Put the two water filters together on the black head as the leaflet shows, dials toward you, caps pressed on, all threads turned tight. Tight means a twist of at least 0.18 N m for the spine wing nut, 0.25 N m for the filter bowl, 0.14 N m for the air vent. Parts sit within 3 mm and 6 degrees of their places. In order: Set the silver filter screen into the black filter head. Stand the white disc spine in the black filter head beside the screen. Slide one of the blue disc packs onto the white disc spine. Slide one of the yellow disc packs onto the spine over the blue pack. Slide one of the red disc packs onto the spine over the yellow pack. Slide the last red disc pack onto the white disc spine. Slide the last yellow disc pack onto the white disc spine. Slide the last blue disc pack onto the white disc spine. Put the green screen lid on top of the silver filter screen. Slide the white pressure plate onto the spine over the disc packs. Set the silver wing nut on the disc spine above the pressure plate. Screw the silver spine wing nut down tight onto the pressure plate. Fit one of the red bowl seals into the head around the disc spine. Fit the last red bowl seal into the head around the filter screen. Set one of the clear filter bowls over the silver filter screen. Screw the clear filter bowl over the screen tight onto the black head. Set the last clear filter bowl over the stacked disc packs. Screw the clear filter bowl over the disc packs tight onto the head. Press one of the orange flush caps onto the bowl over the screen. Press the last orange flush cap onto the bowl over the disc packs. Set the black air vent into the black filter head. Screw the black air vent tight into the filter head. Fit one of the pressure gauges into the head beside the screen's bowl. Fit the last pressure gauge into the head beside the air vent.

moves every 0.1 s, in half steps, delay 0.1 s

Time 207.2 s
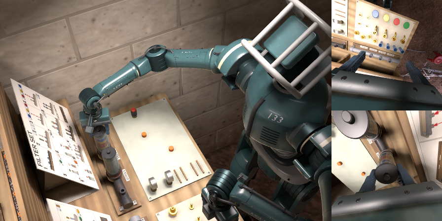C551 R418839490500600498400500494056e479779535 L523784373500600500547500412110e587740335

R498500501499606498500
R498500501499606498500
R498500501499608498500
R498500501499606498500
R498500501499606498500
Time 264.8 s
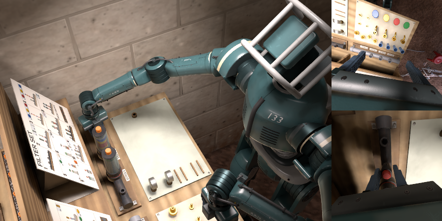C551 R410864509500600499583500556035e480787528 L523784373501600500547500412110e587741335

hold
R500472500500500500526
R500440500
R501410502e502472539
R503398501
R500390500
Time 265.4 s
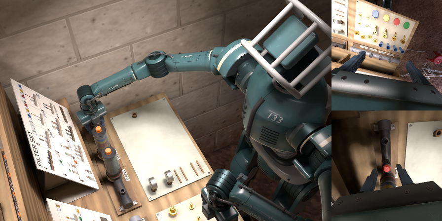C551 R410853509500600499583500556057e480784533 L523784373501600500547500412110e587740335

R500390500
R507390493502496499500
R516398485502488499500
R532430469503478501500
R547464455502468503500
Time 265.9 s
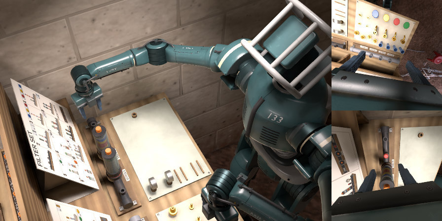C551 R411825508500600500581500559061e480774539 L523784373501600500547500412110e587740335

R555494449502462503500
R558510447504462502500
R557518445504462502500
R555518445502462503500
R556516446501462502500
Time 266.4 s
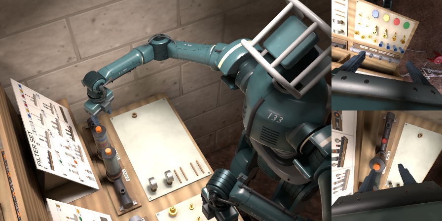C551 R425822495496600502558500581061e483774545 L523784373501600500547500412110e587740335

R556516446501462502500
R556516446502462503500
R556516446501462504500
R555516445501462504500
R556518444501462504500
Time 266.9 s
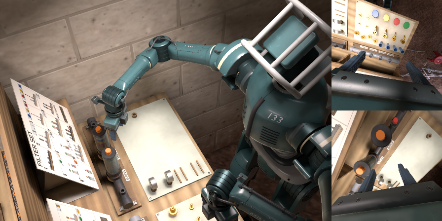C551 R439826481492600502527500596061e483777545 L523784373501600500547500412110e587740335

R555516445501464504500
R557516445499462503500
R556516446499462503500
R556518444498462504500
R555518445499462506500
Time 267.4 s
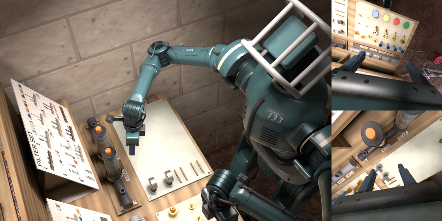C551 R454830467488599499493501600061e482780541 L523784373501600500547500412110e587740335

R556524444498462504500e492514469
R551548450498466504500e495520470
R542574458498472504500
R527594472498482501500
R513600487500492500500
